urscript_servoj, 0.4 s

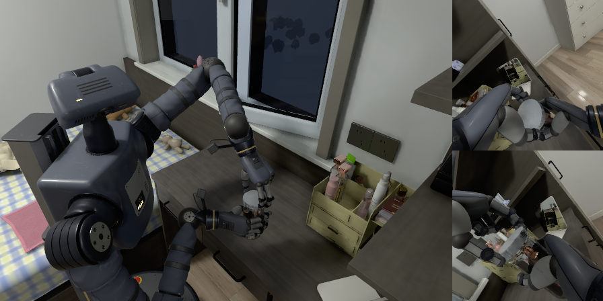R joints 21 11 -68 122 128 78 -34, 469 61 175, 74 67 -11, 67 -74 4, 35, tips 15 22 125, 20 81 127, 4 63 125, -12 77 121, -28 83 109. L joints 123 40 -111 122 90 -46 37, 448 41 245, 0 -1 -100, -65 76 -1, 59, tips 15 -10 124, 25 -84 125, 6 -85 126, -10 -43 56, -22 -42 51. Torso joints 604. Base. Camera 402 -620 880, -5 82 -57, 100 6 0
servoj([0.3718, 0.1963, -1.1929, 2.1328, 2.2276, 1.3649, -0.5982]) # right
rq_move(162) # right
set_thumb([0.015, 0.022, 0.125]) # right
set_index([0.020, 0.081, 0.127]) # right
set_middle([0.004, 0.063, 0.125]) # right
set_ring([-0.012, 0.077, 0.121]) # right
set_little([-0.028, 0.083, 0.109]) # right
servoj([2.1452, 0.7024, -1.9345, 2.1365, 1.5770, -0.7972, 0.6376]) # left
rq_move(98) # left
set_thumb([0.015, -0.010, 0.124]) # left
set_index([0.025, -0.084, 0.125]) # left
set_middle([0.006, -0.085, 0.126]) # left
set_ring([-0.010, -0.043, 0.056]) # left
set_little([-0.022, -0.042, 0.051]) # left
set_torso([0.604])
set_base([0.000, 0.000, 0.0000])

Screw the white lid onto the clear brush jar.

servoj([0.3868, 0.2663, -1.1806, 2.1757, 2.3170, 1.2802, -0.5884]) # right
rq_move(202) # right
set_thumb([0.014, 0.054, 0.117]) # right
set_index([0.021, 0.072, 0.127]) # right
set_middle([0.005, 0.053, 0.121]) # right
set_ring([-0.013, 0.076, 0.121]) # right
set_little([-0.027, 0.075, 0.110]) # right
servoj([1.8760, 0.7263, -1.6872, 1.9114, 2.0632, -0.9570, -0.4146]) # left
rq_move(137) # left
set_thumb([0.018, -0.063, 0.106]) # left
set_index([0.021, -0.054, 0.120]) # left
set_middle([0.005, -0.056, 0.117]) # left
set_little([-0.021, -0.042, 0.051]) # left
set_base([0.000, 0.000, -0.0002])
